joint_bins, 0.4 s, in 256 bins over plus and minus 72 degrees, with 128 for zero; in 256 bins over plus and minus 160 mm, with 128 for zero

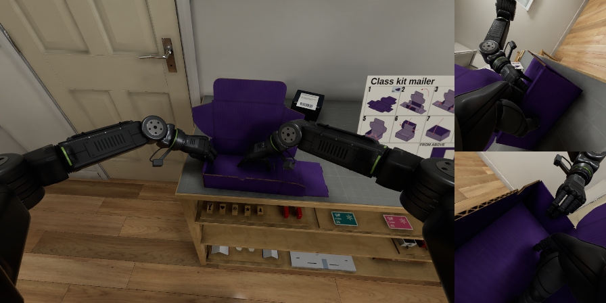R joints 76 28 -92 78 99 -47 -48, 565 -35 10, 14 -3 -99, 7 100 -2, 62, tips 14 -10 102, 13 91 103, 5 36 62, -8 33 56, -18 32 50. L joints 69 48 -84 89 120 -41 -78, 551 117 44, 29 -25 -93, 3 97 -25, 4, tips 13 -33 104, 20 -49 105, 5 -50 105, -9 -39 50, -19 -35 43. Torso joints 678. Base. Head 6 46. Camera 128 9 530, 69 7 -72, 11 -99 0

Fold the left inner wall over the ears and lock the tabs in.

128 128 128 128 128 128 128 145 128 128 128 128 128 128 128 128 128 128 128 128 128 128 128 130 129 128 129 127 127 130 26 126 145 135 130 118 131 129 118 132 128 126 129 128 128 128 128 128 128 128 128 128
